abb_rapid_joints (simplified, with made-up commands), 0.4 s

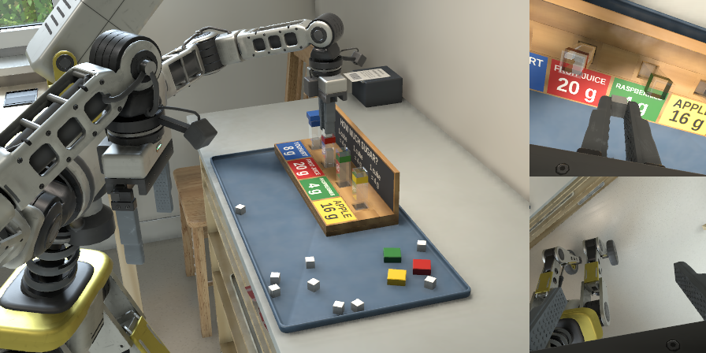R joints 157 69 -111 119 132 -115 56, 260 -292 1177, 0 0 -100, 0 -100 0, 110. L joints 88 77 -75 95 91 -103 45, 408 438 1003, 0 0 -100, 45 -89 0, 15. Torso joints 388. Base. Camera 548 -1032 1624, -17 88 -45, 99 16 -6
T_ROB_R: MoveAbsJ [157.2,69.4,-110.7,119.5,132.5,-115.0,55.5], v10, fine, tool0;
T_ROB_R: g_MoveTo 110.0;
T_ROB_L: MoveAbsJ [88.0,77.0,-74.6,95.4,91.0,-103.4,45.3], v10, fine, tool0;
T_ROB_L: g_MoveTo 15.1;
Set_torso [388.2];
Set_base [0.0,0.0,0.0];

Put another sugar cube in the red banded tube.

T_ROB_L: MoveAbsJ [86.6,79.6,-73.9,86.9,88.9,-102.8,29.5], v150, fine, tool0;
T_ROB_L: g_MoveTo 11.2;
Set_base [0.1,0.1,0.0];
